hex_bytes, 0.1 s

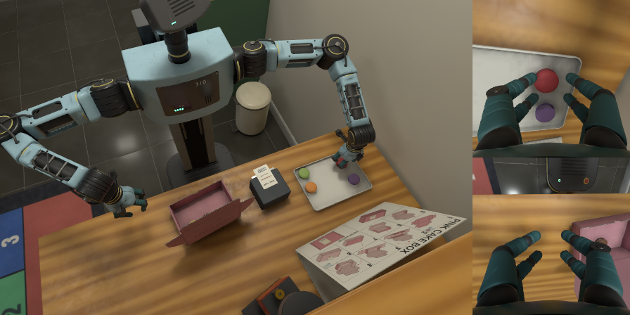R -321 854 261, 12 99 5, 92 -13 37, 29, tips 18 -23 131, 19 23 132, -19 23 131, -19 -23 132. L 464 958 495, 15 98 9, 86 -18 48, 42, tips 19 29 131, 19 -29 131, -19 -29 131, -19 29 131. Base. Camera 1795, 1 89 46, 100 -2 0

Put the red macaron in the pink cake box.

800800800800800800BDF8008008008008008008008008008008008008007F3833800800800A15800800800800800800800800800800800800800800800
